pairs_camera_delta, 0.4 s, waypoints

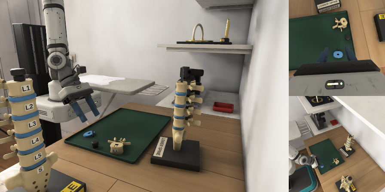R -197 71 671, 52 86 -4, -46 24 -85, 54. Camera 1163, 1 -96 -28

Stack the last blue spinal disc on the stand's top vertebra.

position x=-10 y=+22 z=+9 rotation rx=+0.1 ry=+0.5 rz=+0.7
